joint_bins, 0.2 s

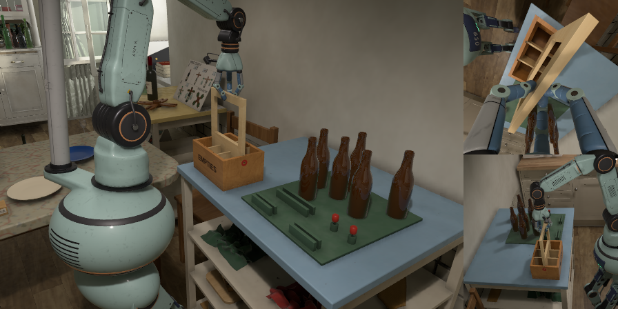R joints 12 2 107 2 65 13, 392 -78 299, -1 2 -100, 90 -44 -2, 7, tips 0 -16 146, 5 7 142, -6 7 142. Torso joints 292. Base. Camera -635 -735 596, 78 49 -39, 53 -85 1

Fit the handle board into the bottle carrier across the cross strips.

128 131 133 128 120 128 38 128 128 128 128 128 128 128 128 128 128 128 128 128
